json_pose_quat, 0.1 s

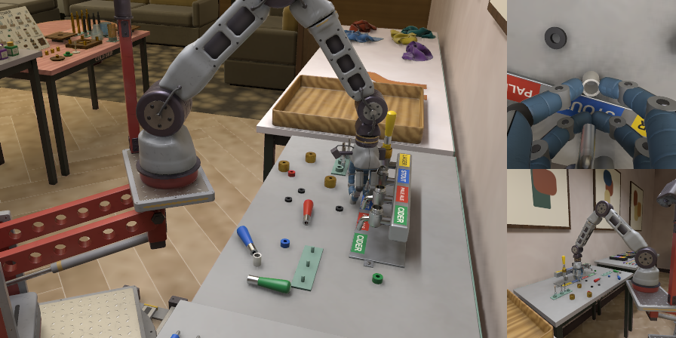R 797 -208 30, 1 -1 -100, 26 97 0, 13, tips 18 -14 146, 18 15 146, -18 6 143, -18 -6 143. Base. Camera 130 -1254 700, 29 85 -45, 95 -31 2
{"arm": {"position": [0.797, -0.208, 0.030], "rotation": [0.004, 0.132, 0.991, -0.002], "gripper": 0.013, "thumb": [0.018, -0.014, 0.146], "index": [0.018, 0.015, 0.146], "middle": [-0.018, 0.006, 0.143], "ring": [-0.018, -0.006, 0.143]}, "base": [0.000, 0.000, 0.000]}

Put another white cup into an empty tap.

{"arm": {"gripper": 0.000, "thumb": [0.018, -0.005, 0.142], "index": [0.018, 0.001, 0.141], "middle": [-0.018, 0.000, 0.141], "ring": [-0.018, 0.000, 0.140]}}
